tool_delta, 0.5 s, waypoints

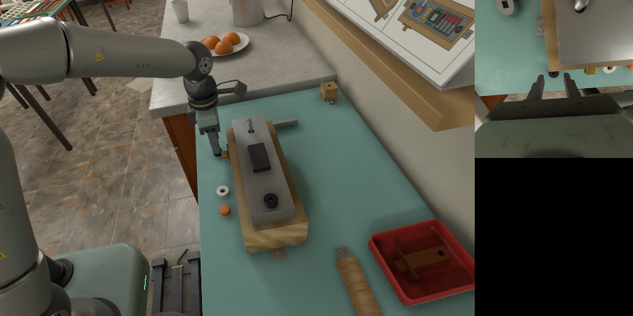R -123 474 531, 0 100 -1, 13 -1 -99, 39. Camera 524, -10 71 70, 99 13 0

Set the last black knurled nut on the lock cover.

R500500534501500500500
